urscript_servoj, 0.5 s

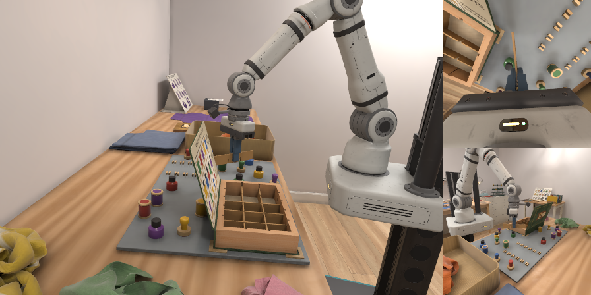R joints -27 23 116 0 41 -24, 473 212 102, 1 0 -100, 78 -63 0, 2. Torso joints 452. Camera 286 1101 402, 24 -93 -29, -96 -27 7
servoj([-0.4754, 0.3966, 2.0178, -0.0047, 0.7224, -0.4149])
rq_move(250)
set_torso([0.452])

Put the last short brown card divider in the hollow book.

servoj([-0.6787, 0.3665, 2.0835, -0.0003, 0.6903, 0.1571])
rq_move(255)
